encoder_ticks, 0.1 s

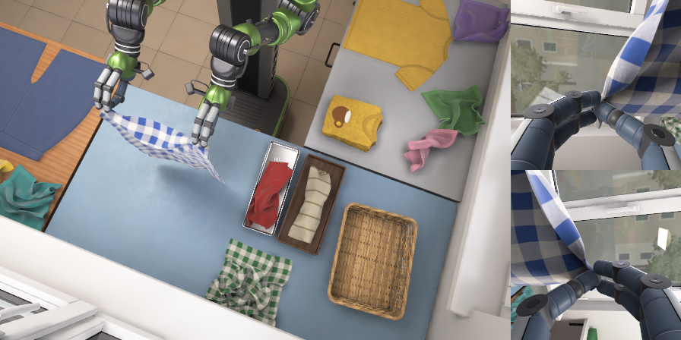R joints -18 -7 133 -13 -85 15, 565 -129 500, 99 0 -12, 12 0 99, 0, tips 0 -6 143, 12 6 144, -12 7 144. L joints -18 -7 134 -12 -85 15, 565 129 501, 99 0 -12, -12 0 -99, 0, tips 0 6 142, 12 -3 144, -12 -5 144. Torso joints 828. Base. Camera 760 337 1268, -22 -7 -97, -35 94 1
1838,1968,3566,1905,1081,2219,0,0,-6,143,12,6,144,-12,7,144,1838,1971,3567,1908,1077,2217,0,0,6,142,12,-3,144,-12,-5,144,828,0,0,2048

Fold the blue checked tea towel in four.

1841,1971,3562,1907,1081,2217,0,0,7,135,12,-4,139,-12,-4,139,1838,1974,3563,1908,1077,2217,0,0,-8,135,12,7,139,-12,5,139,828,-23,4,2048
